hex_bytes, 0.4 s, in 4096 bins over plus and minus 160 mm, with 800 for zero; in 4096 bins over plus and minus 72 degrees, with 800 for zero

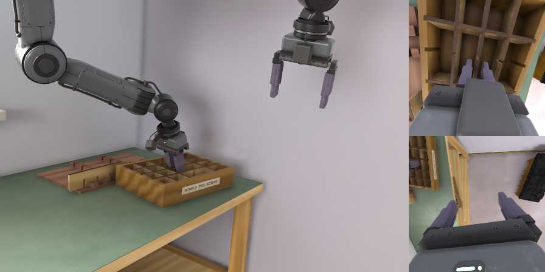R 205 84 829, 1 97 22, 90 9 -42, 94. L -55 375 1177, 22 95 24, 73 0 -68, 24. Base. Camera 420, 2 22 98, 100 -8 0

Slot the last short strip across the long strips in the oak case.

8008008008008008000007EC7FD622800800800BE4800800800
